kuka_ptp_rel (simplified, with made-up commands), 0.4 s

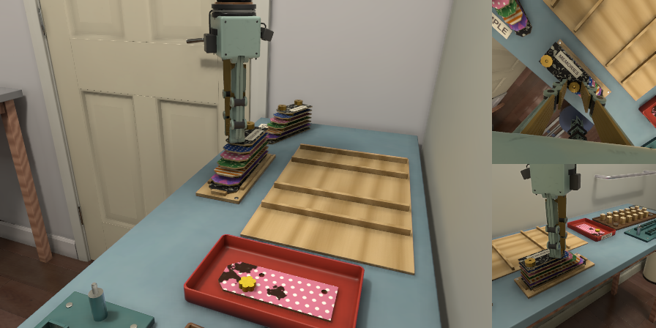R joints -49 32 109 0 39 -167, 498 538 1027, 0 0 -100, 59 -81 0, 38. Torso joints 145. Camera 808 -215 1302, -32 86 -41, 94 35 1

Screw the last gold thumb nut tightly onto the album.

PTP_REL {A1 0.02, A2 0.05, A3 -0.03, A4 0.00, A5 -0.01, A6 -0.02}
GRIP(16.6)
